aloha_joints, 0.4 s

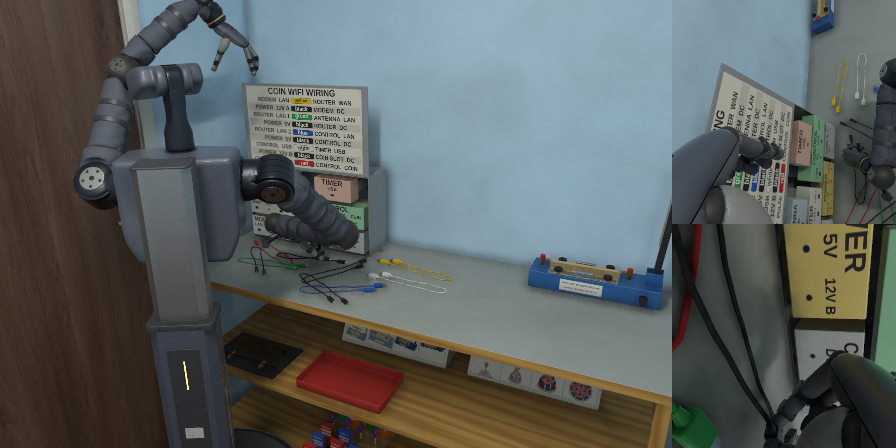R joints 34 36 -60 96 -5 -107 49, 495 -334 793, -26 -65 -71, 93 -37 0, 0, tips 15 34 124, 18 55 126, 6 44 70, -10 40 62, -21 39 56. L joints 143 -3 -85 42 -47 96 156, 424 -93 1450, 15 16 -97, -13 98 15, 96, tips 15 12 123, 21 -106 124, 4 -106 125, -13 -107 122, -28 -104 102. Torso joints 702. Base. Camera -1350 -373 1599, 94 -1 -35, -2 -100 -3
[2.490, -0.059, -1.482, 0.737, -0.817, 1.681, 2.728, 1.00, 0.015, 0.012, 0.123, 0.021, -0.106, 0.124, 0.004, -0.106, 0.125, -0.013, -0.107, 0.122, -0.028, -0.104, 0.102, 0.588, 0.625, -1.039, 1.681, -0.090, -1.872, 0.850, 0.00, 0.015, 0.034, 0.124, 0.018, 0.055, 0.126, 0.006, 0.044, 0.070, -0.010, 0.040, 0.062, -0.021, 0.039, 0.056, 0.702, 0.000, 0.000, 0.000]

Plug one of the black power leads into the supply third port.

[2.490, -0.061, -1.482, 0.732, -0.817, 1.683, 2.726, 1.00, 0.015, 0.012, 0.123, 0.021, -0.106, 0.124, 0.004, -0.106, 0.125, -0.013, -0.107, 0.122, -0.028, -0.104, 0.102, 0.638, 0.750, -1.061, 1.901, -0.015, -1.785, 0.696, 0.00, 0.017, 0.046, 0.120, 0.018, 0.043, 0.121, 0.006, 0.044, 0.065, -0.010, 0.040, 0.058, -0.021, 0.040, 0.053, 0.701, 0.000, 0.000, -0.001]
